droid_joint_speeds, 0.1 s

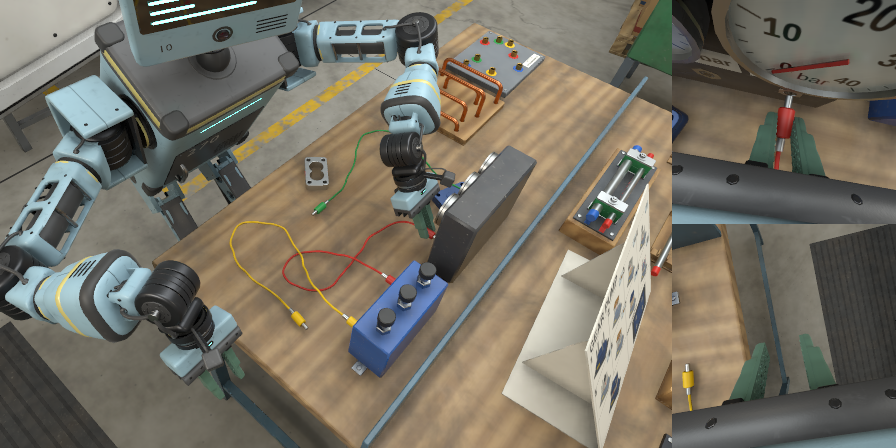R joints 115 59 -64 96 75 -89 29, 609 -374 125, 42 3 -91, 7 -100 0, 34. L joints 140 34 -112 101 72 -65 76, 631 171 57, 52 2 -85, 6 -100 1, 16. Torso joints 338. Base. Camera 899 -490 928, -38 48 -79, 72 69 6

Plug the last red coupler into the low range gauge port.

[0.00, -0.01, 0.00, -0.01, 0.00, 0.00, 0.00, 0.69, -0.05, -0.01, 0.02, -0.15, 0.05, 0.07, -0.21, 1.00, 0.000, 0.000, 0.000, 0.00]
